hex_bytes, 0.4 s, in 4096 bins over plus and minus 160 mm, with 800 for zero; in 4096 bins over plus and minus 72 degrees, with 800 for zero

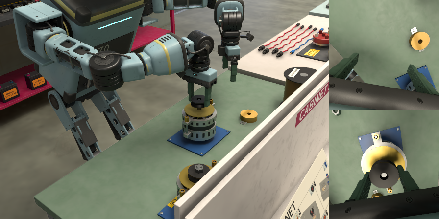R 91 629 1108, -1 100 -1, -77 0 64, 57. L 228 632 1333, 0 100 1, 11 1 -99, 110. Base. Camera 784, -2 51 86, 100 5 0

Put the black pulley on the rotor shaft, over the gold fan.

7FC7FA823800800800938800800800800800800000800800800
